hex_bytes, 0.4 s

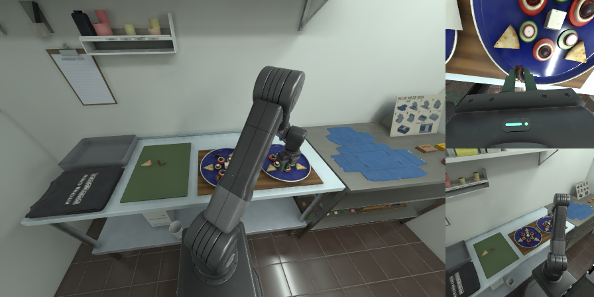R 334 632 538, -1 100 -1, 95 1 33, 18. Base. Head -7 42. Camera 718, 0 67 74, 100 0 0

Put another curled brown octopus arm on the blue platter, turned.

7719CC8417F981480FD99800800800800800
